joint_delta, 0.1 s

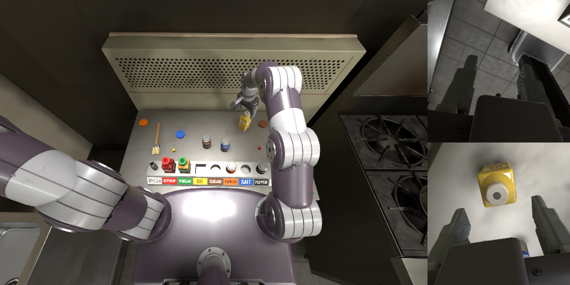R joints -5 53 9 72 -9 41 55, 583 -168 1019, 10 -10 -99, -69 -73 0, 75. L joints 68 8 28 119 0 26 -53, 169 456 1073, 0 -1 -100, 26 -97 1, 49. Torso joints 837. Base. Head 0 60. Camera 8 2 1696, 50 0 -87, 0 -100 0

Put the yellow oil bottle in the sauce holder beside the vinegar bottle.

R505534505478497483497500 L500500500500500500501500 B500500500
